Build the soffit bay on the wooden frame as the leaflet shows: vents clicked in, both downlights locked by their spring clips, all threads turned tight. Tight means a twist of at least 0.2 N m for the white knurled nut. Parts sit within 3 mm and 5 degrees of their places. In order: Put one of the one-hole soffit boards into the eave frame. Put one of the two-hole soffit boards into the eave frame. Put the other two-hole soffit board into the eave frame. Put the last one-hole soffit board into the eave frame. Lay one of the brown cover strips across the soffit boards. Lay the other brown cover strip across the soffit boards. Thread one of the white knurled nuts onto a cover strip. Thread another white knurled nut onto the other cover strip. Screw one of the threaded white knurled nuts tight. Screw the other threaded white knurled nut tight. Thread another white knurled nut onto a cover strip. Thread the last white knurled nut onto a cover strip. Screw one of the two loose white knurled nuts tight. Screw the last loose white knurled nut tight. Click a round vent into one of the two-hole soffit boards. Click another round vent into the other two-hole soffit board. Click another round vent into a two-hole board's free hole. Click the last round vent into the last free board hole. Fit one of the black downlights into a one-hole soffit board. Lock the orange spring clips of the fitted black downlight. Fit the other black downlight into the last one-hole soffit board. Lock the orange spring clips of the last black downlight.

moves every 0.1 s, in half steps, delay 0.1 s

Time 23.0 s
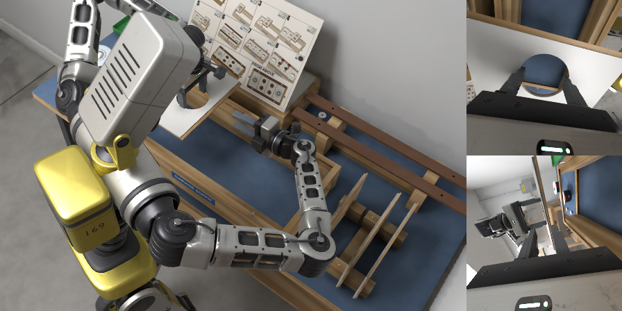C554 R512781481422519560515598489030e551760376 L478791507502600501440502420073e413720538

R556500457476500471500 L446560538e438576522
R558500456478498470500 L448560537502498499500e436570512
R560500455478498470500 L451556534e439568504
R560500455478500470500 L462544528502500499500e448554499
R558498456478500470500 L475528518e464530497
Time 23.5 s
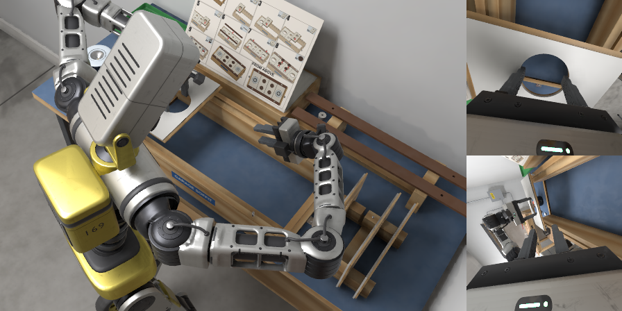C554 R528781469432552552541586469030e551745370 L465806517503600502440503420073e397739541

R560498455478500470500 L487512510e486516497
R562498454476500471500 L495504504e497506499
R561500453476498471500
R561502453478498470500
R561504453478500470500
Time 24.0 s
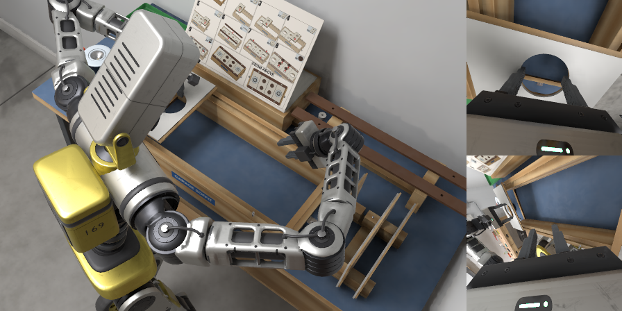C554 R544781456450578538562563453030e550734367 L463808518503600502440504420073e394741541

R563506452478500470500
R565510451478500470500
R565514451478500470500
R568522450478500470500
R570530447476500471500e496486500
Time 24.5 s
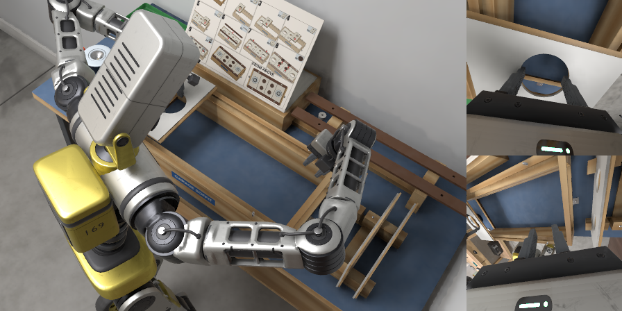C554 R562784443475595520575532443030e548730365 L463808518503600502440504420073e394741541

R569538445476500473500e496490501
R570544447478498472500e498496501
R560538455482498475500
R543528468486500482500
R521516483
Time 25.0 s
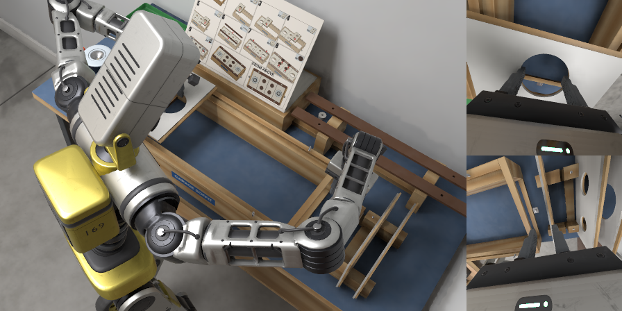C554 R578794430497600502580504440030e548729365 L463808518503600502440504420072e394741541

R507506495499500496500
hold
hold
R498512501 L500514500
R498528501 L500532500
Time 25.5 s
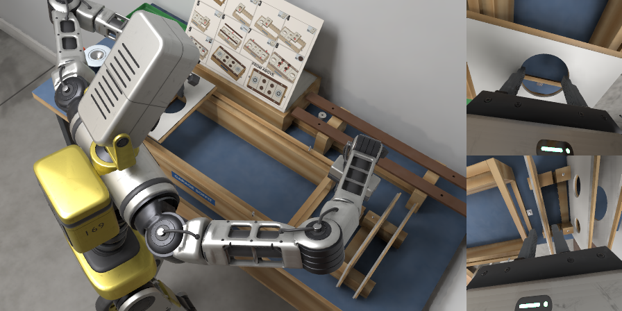C554 R579795430499600502580502440030e548729365 L463809518503600502440504420072e395741541

R499542498 L500538500501500502500
R500548500 L502534499
R500542500 L499522496
R498532501 L495510493
R498516501500500500500 L496506495496500501500
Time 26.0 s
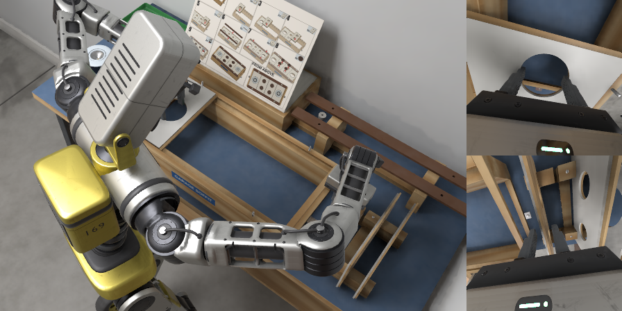C554 R579806430498600501580502440030e549733366 L463817517502600503440503420072e397743541

R500508500500500500469 L499508498495500504500
L499506503495500504500
R500498500 L496502506
hold
hold
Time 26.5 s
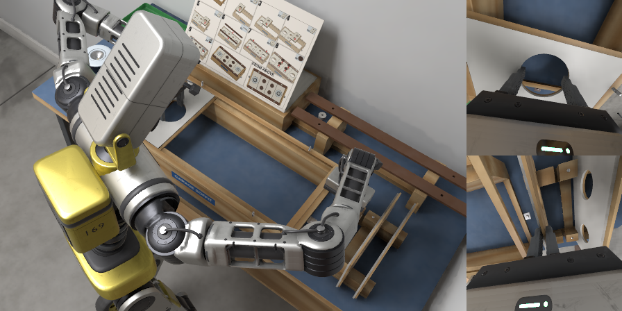C554 R579807430498600501580502440008e549734366 L462818518500600500440500420072e397743541

hold
hold
hold
R500496500
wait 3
R500478500 L500500500500500500490
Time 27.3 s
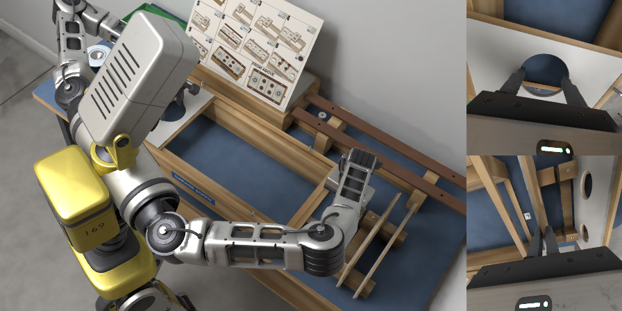C554 R579806430498600501580502440008e549734366 L462818518500600500440500420072e397743541

R500452500 L500498500500500500490
R503424501 L500496500498498501496
R501406502 L500494500
R489402511505500507500e489464500 L500480500500500500500
R473416519510500513500e490468502 L502462499
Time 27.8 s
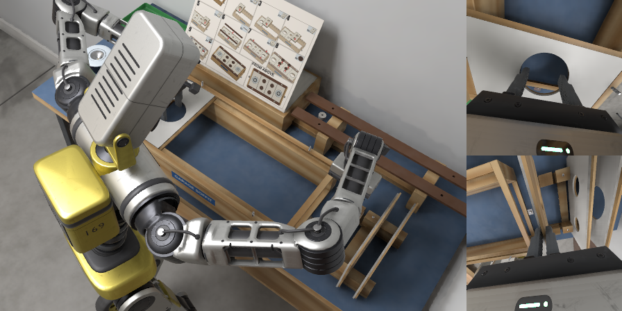C554 R578787431496600503580504440008e547727365 L462816518500600500440500420058e396743541

R454444535514500520500 L509438494
R439472547518500525500 L516422487500500500507
R432494550522500528500 L533420474
R432502550522500530500 L546426465500500500513
R432506552522500530500 L553428460
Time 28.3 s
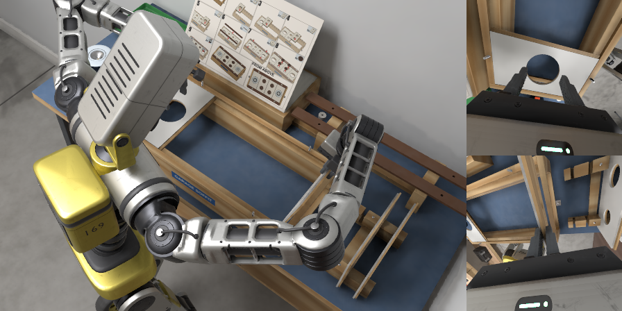C554 R563779442474595520576533443008e548727366 L469797513501600500440500420071e402735542

R432506552522502530500 L555430459500500500506
R430504553524502529500 L555430459
R432502552525500531500 L554430457500500500505
R432502550523500532500e507526508 L553432460
R432504550522500530500 L550436463500500500503
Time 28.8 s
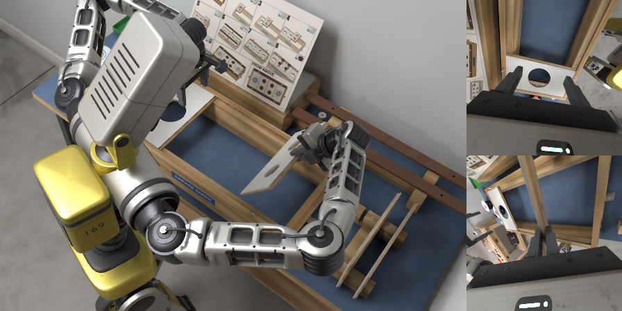C554 R544780456449577538561563453008e550735367 L483778502500600500440501420082e421723539

R432502550522500530500 L540448469
R433502550522500530500 L528464478
R434502551522500530500 L513482490
R432502552524500529500
R433500550524500529500 L500500500
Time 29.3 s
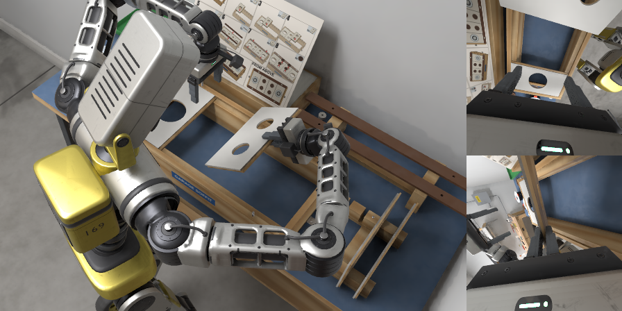C554 R526781470432551552541586469008e552746371 L490769497500600501440501420085e429718535

R435500547522500530500
R437500548522500530500e500550528
R437498548522502530500
R435498549522502530500
R438498546522500530500
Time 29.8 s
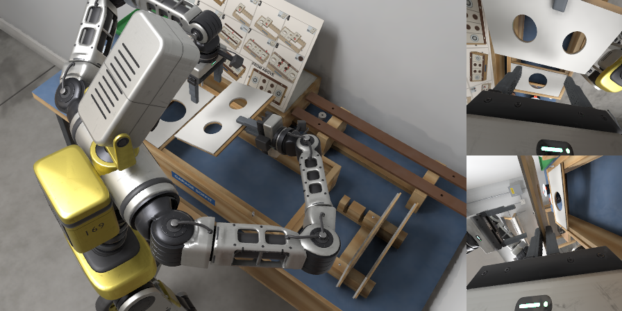C554 R508781484422519560515598488008e551761379 L490769497500600500440501420085e429718535

R450500537518500525500
R463500527514500518500
R479500517508500510500
R490500508504500505500
R496498501
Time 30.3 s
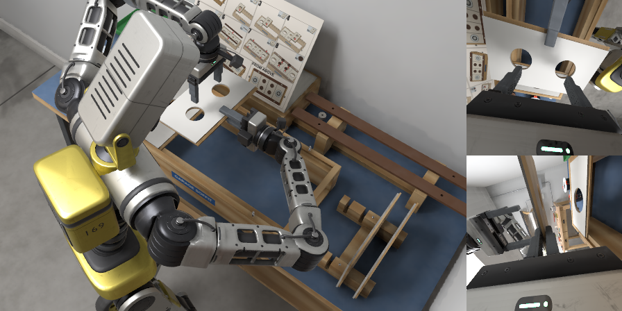C554 R500781490421501561501600499008e548772385 L490769497500600500440501420085e429718535

hold
R497498499503500501500
R500500500
R500500500
hold
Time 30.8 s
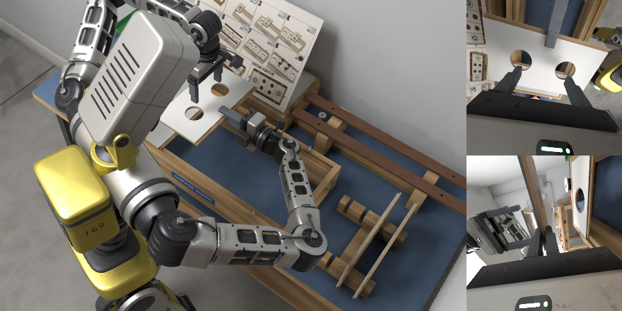C554 R499781490421500561500600500008e548773385 L490769497500600500440501420085e429718535

hold
hold
hold
R499500498
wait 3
L500516500498502501500
L503532501e501508504
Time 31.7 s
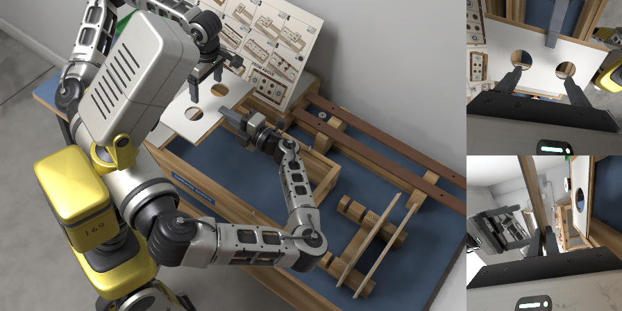C554 R499781490421500561500600500008e548773385 L490769497500600500440501420085e429718535

L503546501e502512506
L503550501499502498500e505518507
L500544500e506516504
L500532500
L500518500
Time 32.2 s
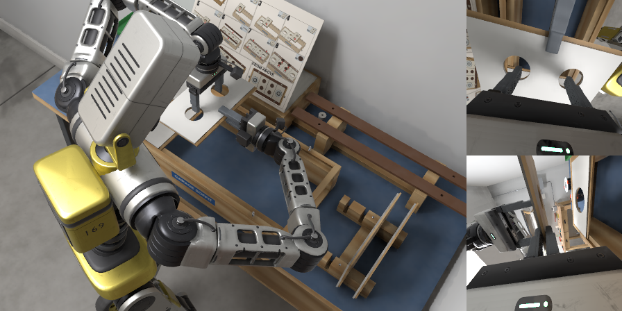C554 R499781490421500561500600500008e548773385 L490781497501600499439500421085e430722537

L500508500500500500460
L500502500500500500460
L500498500500500500460
L501498502502500499490
L501498502502500499490
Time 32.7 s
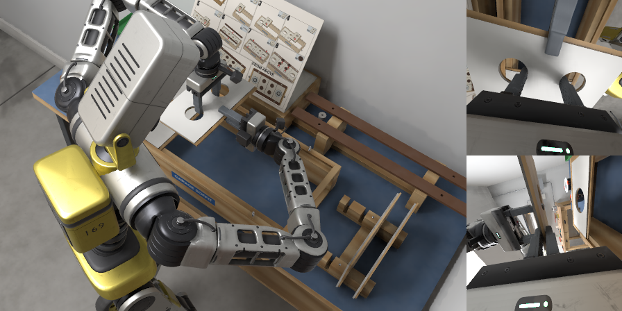C554 R499781490421500561500600501008e548773385 L490783497501600499439500421062e430722537

L501498502500500500490
hold
hold
L500500500
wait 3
R500500500498498501522
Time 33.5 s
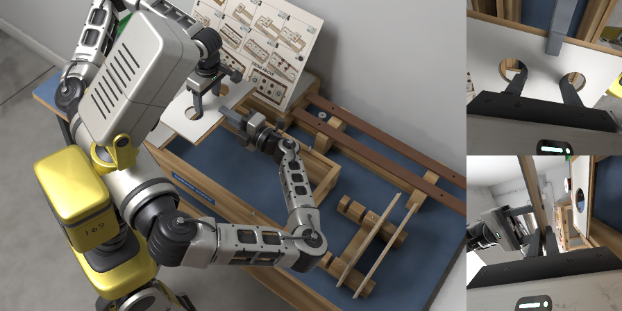C554 R499781490421500561500600500008e548773385 L490783497501600499439500421062e430722537

R501500497
R503500497500500500500
R505500496
R518500486
R537500473499500498500 L500500500
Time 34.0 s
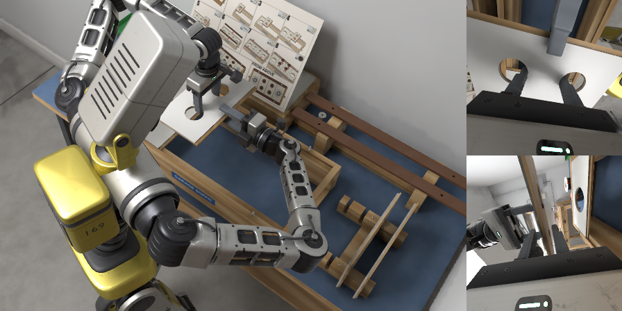C554 R501781489421500561500600500030e548772384 L490783497501600499439500421062e430722537

R561500457495502493500 L500514500
R575500445490502485500 L500532500502498499500
R578500442483500479500 L499554498
R573500446479498474500 L501570497504500499500
R570500447478498470500 L502578499504500499500
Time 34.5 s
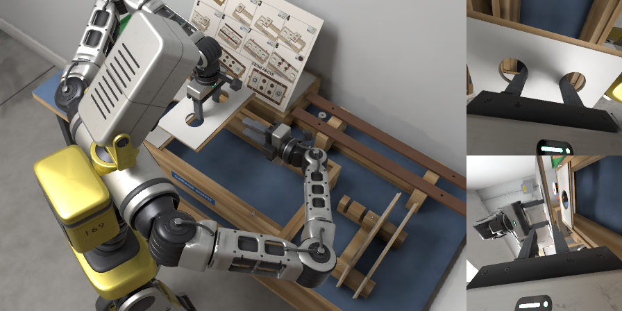C554 R520781475422519560515598489030e551762371 L491794497501600501439502420062e432727538

R570500447477500468500e504434473 L500576500
R570500447478500470500 L499560498502500499500
R570500447476500471500 L500538500
R571500446476500471500 L500518500501500497500
R571498446478498470500 L500506500
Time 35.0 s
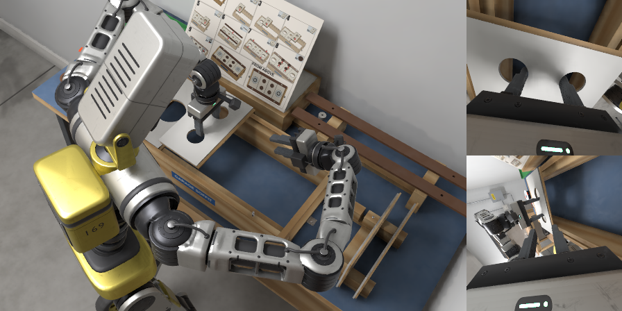C554 R539781460433552553541586468030e551747364 L491808497502600503439504420062e435733539

R571498446478498470500
R571498446478500470500
R573500444475500469500
R573500444475498469500
R573502446478498470500e497470503
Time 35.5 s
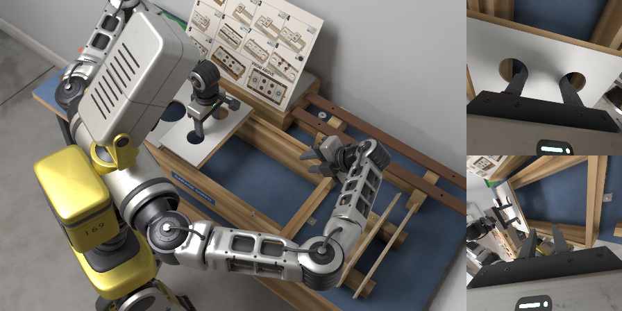C554 R559780445451578538562562452030e550739362 L491808497503600503440504420062e435733539

R575506445478498470500e497474503
R576510442478500470500e496478501
R577516440478500470500 L500500500
R579524439476500471500
R581532438476500471500
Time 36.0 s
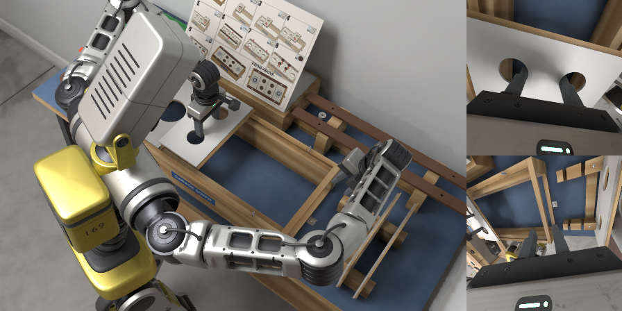C554 R580784429475595519575532443030e549734362 L491808497503600503440504420062e435733539

R583542438478498470500
R582546440478498470500
R565540451482500477500
R544528465487500484500
R523514482494500490500
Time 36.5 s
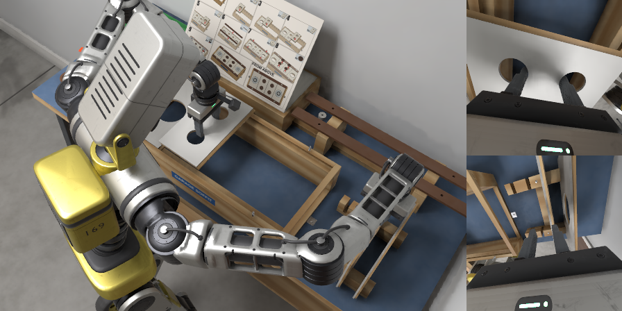C554 R598794415497600502580504440030e549736363 L491808497503600503440504420062e435733539

R509504494
hold
hold
R498514501 L500516500e506500498
R498530501 L500532500
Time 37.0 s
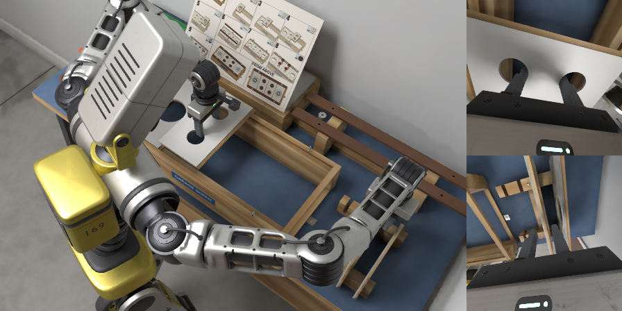C554 R599795414499600501580502440030e549736362 L491809497503600503440504420062e436733539

R500544500 L500538500
R501548502e505512507 L499534498498498501500
R498542501 L496520495
R498530501 L495508493
R500518500 L496506495497500503500
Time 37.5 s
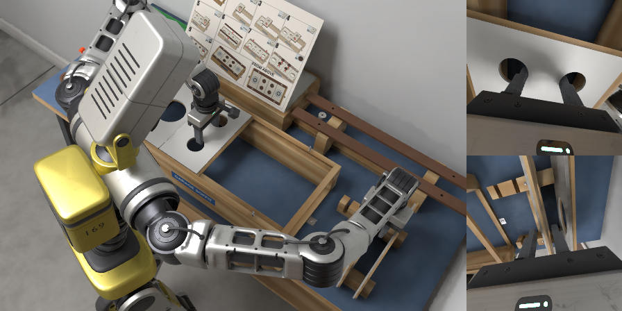C554 R599806415499600501580502440030e550740363 L490816496502600502440503420062e438736539

R500508500500500500469 L497510499493500505500
R498500501 L496508501495500504500
L495502504
hold
L499500503
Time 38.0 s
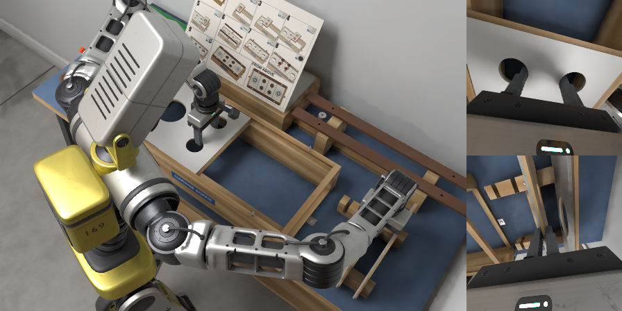C554 R599807415498600501580502440008e550740363 L490818497500600499440499420062e437737539

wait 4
R503498501
hold
R500498500
R500498500500500500500
hold
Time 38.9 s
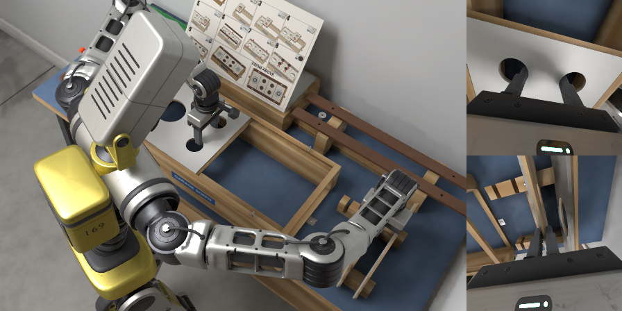C554 R599807415498600501580502440008e550740363 L490818497500600499440499420062e437737539

R500496500 L500500500500500500516
R500478500
R500454500 L500498500
R500426500 L500496500
R500406500 L500494500
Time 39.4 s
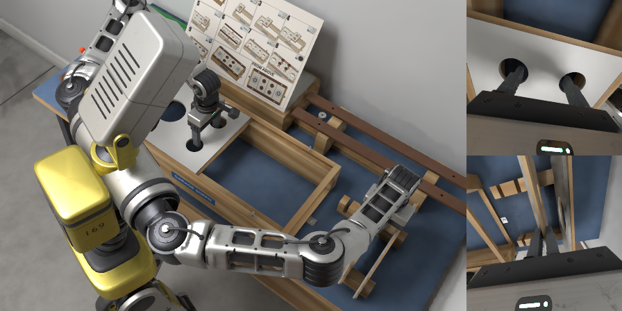C554 R599798415498600501580502440008e549737363 L490818497500600499440499420078e437737539

R489404511505500507500 L500480500
R474416521510500513500 L500462500
R457444532514500520500 L507438495
R443472542519500527500 L518420486
R439492547522500530500e502506499 L535420474
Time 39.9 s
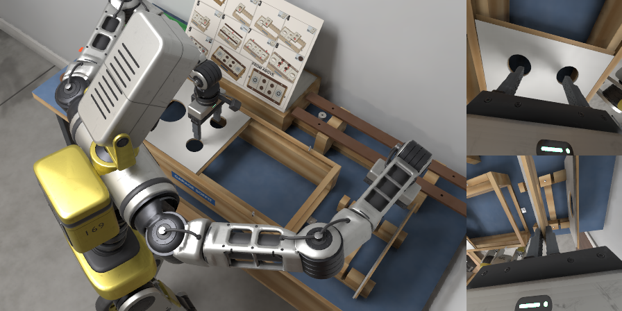C554 R590779421484598512578520441008e549732364 L491805496500600499440500420078e436732538

R439502547522500530500 L548426464500500500503
R438506546522500530500 L553430460e553460464
R438506546522500530500 L555430459e551458461
R438502546522502530500 L554428457
R438502546522500530500 L552430458500500500503
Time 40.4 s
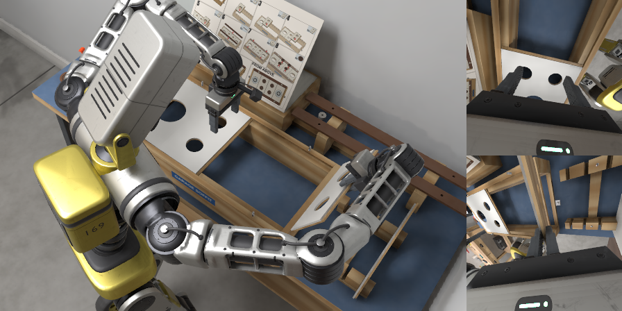C554 R574780434458585531568552448008e549737363 L505785485500600499440499420081e449721529

R440502545522500530500 L553432460
R441502547522500530500 L552436463502500499500
R440502545522500528500 L540448471
R440500545524500527500 L526464479
R440500545524500529500 L515482490
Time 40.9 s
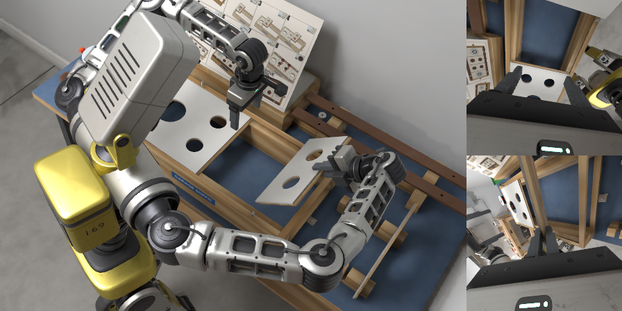C554 R557781446438563547550578462008e550745362 L517770476500600500440500420084e459715519

R440500545522500530500e501530504
R442500544522500530500e503526507
R442500544522500530500
R441498542522500530500
R443498542522500530500
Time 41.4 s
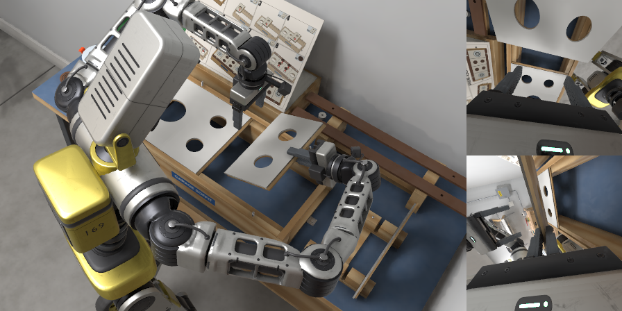C554 R541781459424532557526595480008e551754363 L518769476500600500440500420084e459715518

R444498543522500530500
R447500540522500528500
R453500533518500525500
R465498526514502520500
R481498516509500512500
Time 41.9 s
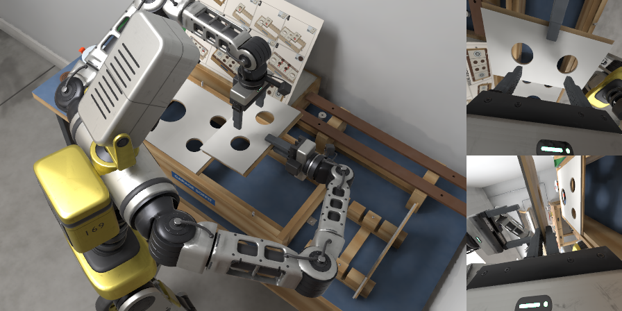C554 R528781468420503561502600498008e550765368 L518769476500600500440500420084e459715518

R490500506504500505500
hold
R498498501501500502500
hold
hold
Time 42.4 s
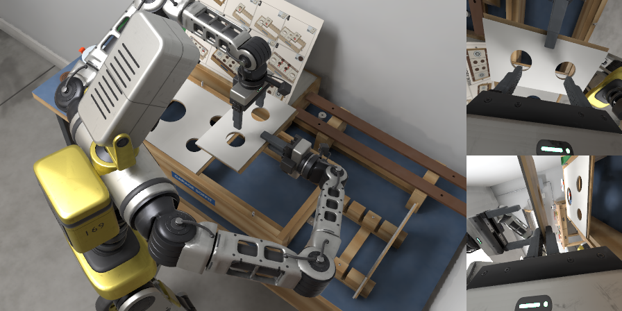C554 R527781469420500560500600500008e550766369 L518769476500600500440500420084e459715518

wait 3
R499500498
hold
hold
R500500500
hold
L500502500
L500516500
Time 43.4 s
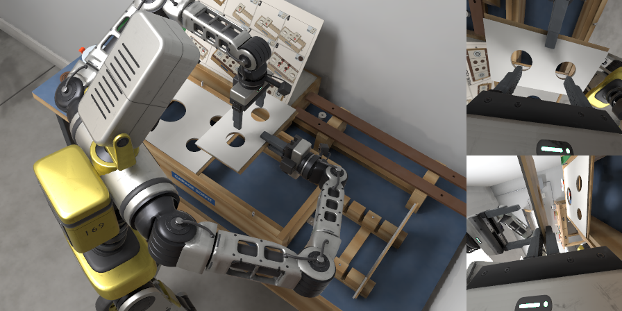C554 R527781469420500560500600500008e550766368 L518769476500600500440500420084e459715518

L500532500
L500544500498502501500
L502550499
L503544501
L500532500
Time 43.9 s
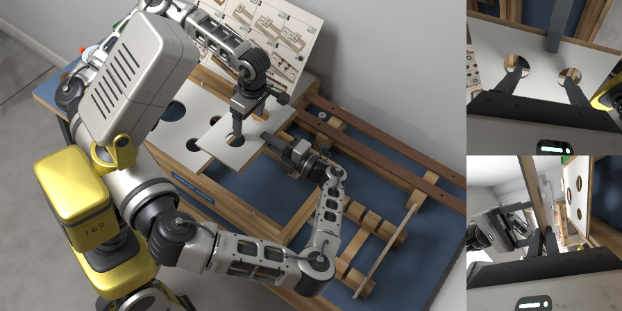C554 R527781469420500560500600500008e550766369 L518780476500600499439499421084e461720520

L500518500
L500508500499500498460
L500500500499500498460
L500498500500500500460
L500498500500500500490
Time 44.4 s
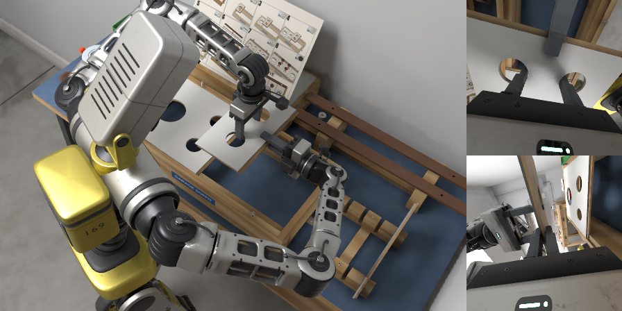C554 R527781469420500561500600500008e550766368 L518783476500600499439499421062e461721520

L500498500500500500490
L500498500500500500490
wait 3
R502502499500500500522
hold
R503500497
R505500496
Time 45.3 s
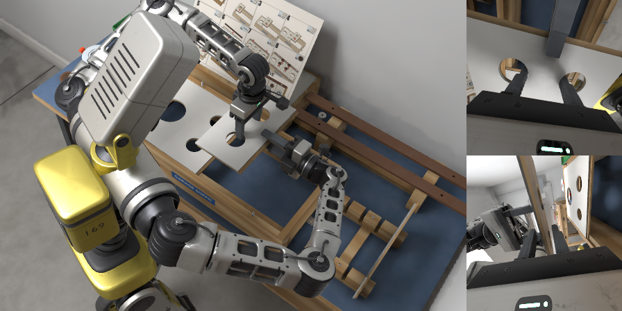C554 R527781469420500561500600500030e550766368 L518783476500600499439499421062e461721520

R518498486
R535498474499500498500 L500502500
R554500457494500491500 L500514500
R570500447488500485500 L500532500502500499500e504504499
R568500450483500479500 L500554500504500499500
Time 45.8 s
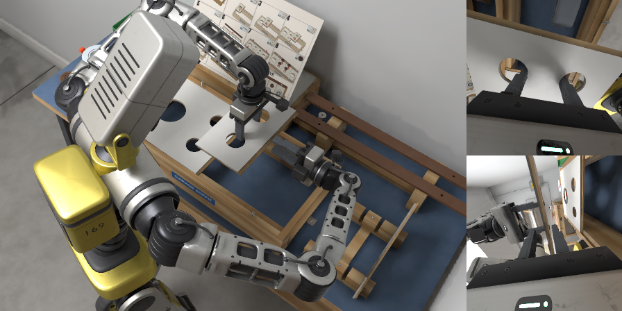C554 R539781460421507561505600495030e550763364 L518786476501600499439500420062e461722520

R560500455479500474500e503456486 L502570499504500499500
R555500459478498470500e503452490 L502578499504498499500
R553500460478498470500 L500576500
R553500460478500470500 L500560500502500499500
R554498457478500470500 L500538500
